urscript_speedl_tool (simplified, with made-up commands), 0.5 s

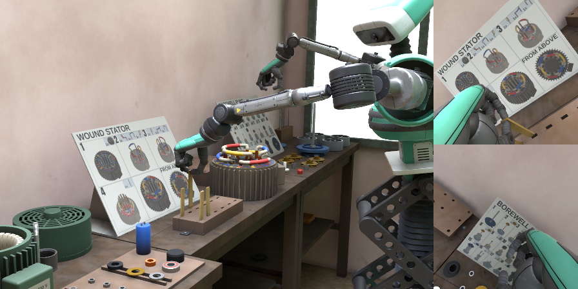R 223 185 2186, 11 99 -6, -88 12 46, 12, tips 18 28 107, 17 67 107, 7 43 74, -10 40 65, -22 39 59. L -74 357 1435, -11 99 4, 88 11 -47, 0, tips 18 -37 106, 19 -52 107, 6 -44 65, -10 -41 58, -21 -40 53. Base. Camera 1250, 0 18 98, 100 -1 0

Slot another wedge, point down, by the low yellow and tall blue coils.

right: speedl(in_tool([0.000, 0.000, 0.000, 0.00, 0.00, 0.00]), a=5)
right: rq_move(223)
right: set_thumb([0.000, 0.000, 0.000])
right: set_index([0.000, 0.000, 0.000])
right: set_middle([0.000, 0.000, 0.000])
right: set_ring([0.000, 0.000, 0.000])
right: set_little([0.000, 0.000, 0.000])
left: speedl(in_tool([0.091, -0.024, -0.207, 0.01, 0.05, 0.38]), a=5)
left: rq_move(255)
left: set_thumb([0.000, 0.000, 0.000])
left: set_index([0.000, 0.000, 0.000])
left: set_middle([0.000, -0.002, -0.001])
left: set_ring([0.000, 0.000, 0.000])
left: set_little([-0.001, -0.002, -0.002])
set_base([0.000, 0.000, 0.000])
